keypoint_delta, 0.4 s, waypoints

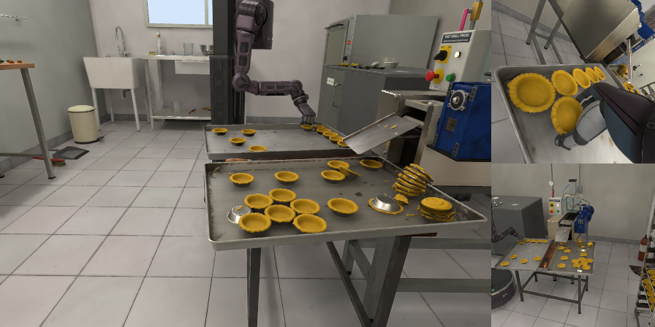R 310 331 1332, 0 100 0, 58 0 -82, 41, tips 13 3 104, 12 75 105, 5 38 54, -8 35 49, -18 34 45. Base. Camera 359, 1 37 93, 100 -2 0

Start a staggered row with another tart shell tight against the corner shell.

R500507500509499487492499512t500506500i500494500m500500500r500500500l500500500
